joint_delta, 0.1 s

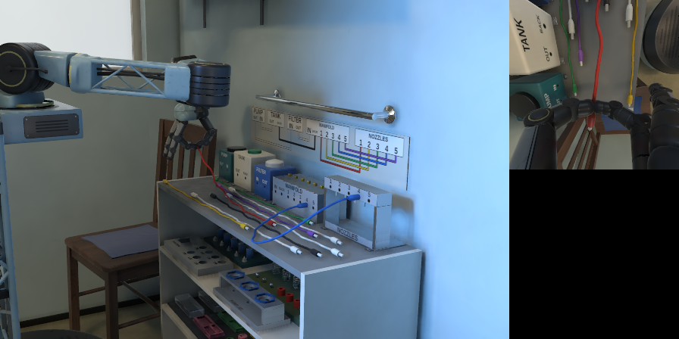R joints 43 94 91 120 79 -91 88, 634 131 132, 13 0 -99, -97 18 -13, 0, tips 0 -11 158, 30 101 174, 0 7 160, -30 101 174. Torso joints 542. Camera -273 -1701 491, 52 83 -21, 85 -53 0

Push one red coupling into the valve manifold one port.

R508469540540487487600501t500516490i500498501m500476482r500497501
